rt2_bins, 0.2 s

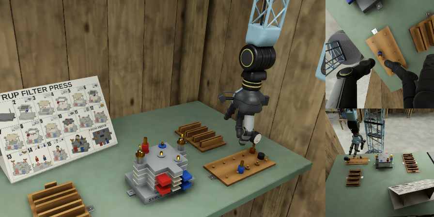R 580 110 1017, 1 0 -100, 98 -19 1, 24, tips 0 -25 176, 30 122 159, 0 22 178, -30 125 157. Base. Camera -208 553 1481, 90 -18 -40, -17 -98 6

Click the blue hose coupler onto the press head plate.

0 128 114 101 127 129 115 216 128 128 128 128 128 128 128 128 128 128 128 128 128 128 128
